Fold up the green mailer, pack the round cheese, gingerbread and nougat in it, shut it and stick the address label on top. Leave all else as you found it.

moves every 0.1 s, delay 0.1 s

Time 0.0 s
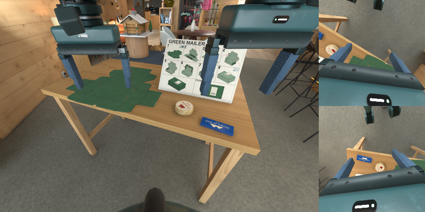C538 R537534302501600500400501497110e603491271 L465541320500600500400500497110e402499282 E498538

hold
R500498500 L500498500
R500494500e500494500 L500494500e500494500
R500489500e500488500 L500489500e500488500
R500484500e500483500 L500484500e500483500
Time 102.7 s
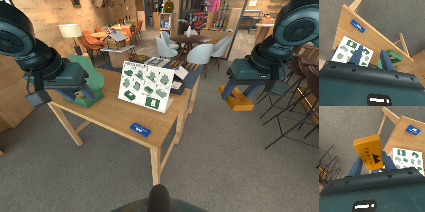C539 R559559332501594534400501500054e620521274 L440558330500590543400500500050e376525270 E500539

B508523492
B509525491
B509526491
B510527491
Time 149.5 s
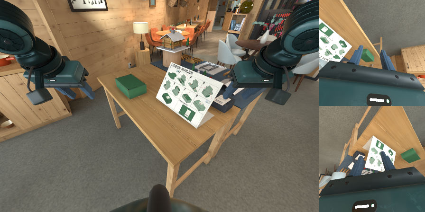C539 R559558332500590544400500500050e623520271 L439558332500590544400500499050e376521268 E500539

hold
hold
hold
hold
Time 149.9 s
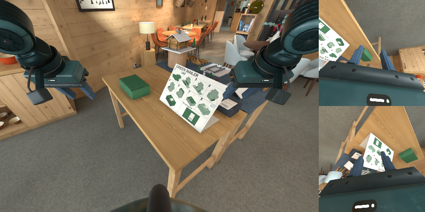C539 R559558332500590544400500500050e623520270 L439558332500590544400500499050e376521269 E500539

hold
hold
hold
R516518515505494491480
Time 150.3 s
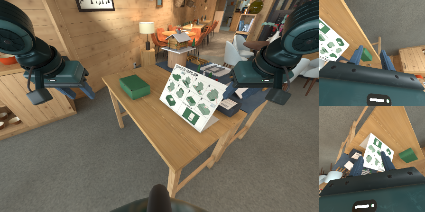C539 R559558332500590544400500500050e623520270 L439558332500590544400500499050e376521269 E500539

R531536531511489482500
R536543536512487479500
R536542536512486478500
R536542536513486477500e505519498
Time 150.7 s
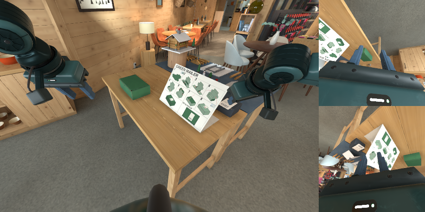C539 R574575347516578560406531484030e625528269 L439558332500590544400500499050e376521269 E500539

R535541535514486478500e503518499
R535540535513486478500e502518501
R535540536513486478500e500517504
R534540536513486478500
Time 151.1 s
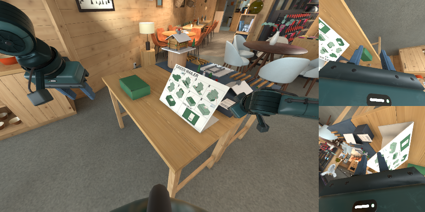C539 R589593362524558578426563476030e626536270 L439558332500590544400500499050e376521269 E500539

R534540535513486477500
R533540535514486477500e494531511 Le500500500
R531539535513486478500
R529537532512487480500
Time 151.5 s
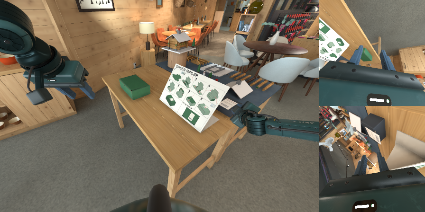C539 R603610377522533592457588478030e623548275 L439558332500590544400500499050e376521269 E500539

R525532528511488482500
R516523517507491487500
R508512508504495493500
R503504503
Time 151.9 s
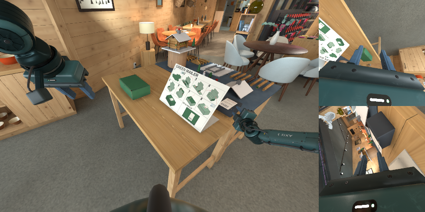C539 R611620385515519597478596484030e618558280 L439558332500590544400500499050e376521269 E500539

hold
hold
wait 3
R500499499
hold
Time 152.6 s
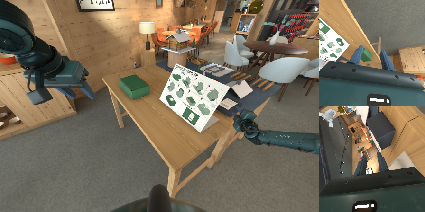C539 R611620386515519597478596485030e618558280 L439558332500590544400500499050e376521269 E500539

hold
R501500500
hold
R499502503
R492513517500499500500
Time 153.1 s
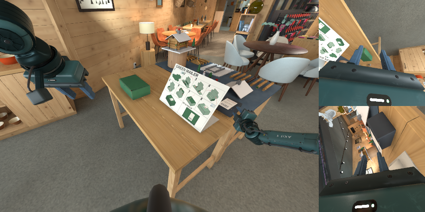C539 R611620386515519597478596485030e618558281 L439558332500590544400500499050e376521269 E500539

R485524532500498500500
R488521537e463523529
R497512532e467518523
R501505525e473514516
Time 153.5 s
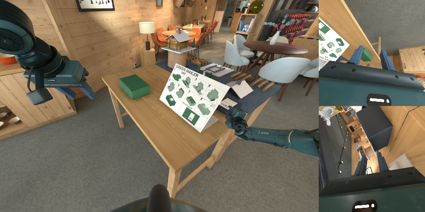C539 R607629400513519597478596484030e604567291 L439558332500590544400500499050e376521269 E500539

R502504517500500500470e479511511
R501501510
R500501503
hold
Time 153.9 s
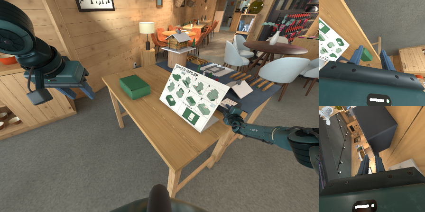C539 R608630404513519597478596484009e598570294 L439558332500590544400500499050e376521269 E500539

hold
hold
hold
hold
R500487500
